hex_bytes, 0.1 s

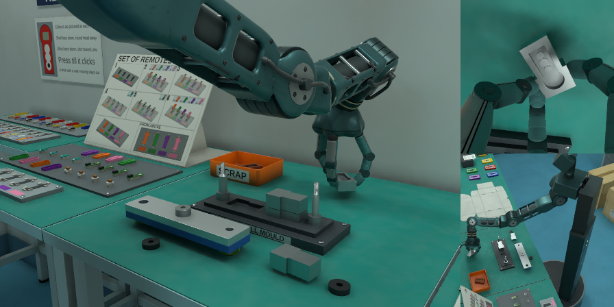R 208 271 835, 0 100 0, 54 0 -84, 20, tips 0 -5 150, 37 22 152, -5 3 152. Base. Camera 313, 0 25 97, 100 0 0

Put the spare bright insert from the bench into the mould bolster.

80580776A800800800BA4800800800800800800800800800800800800
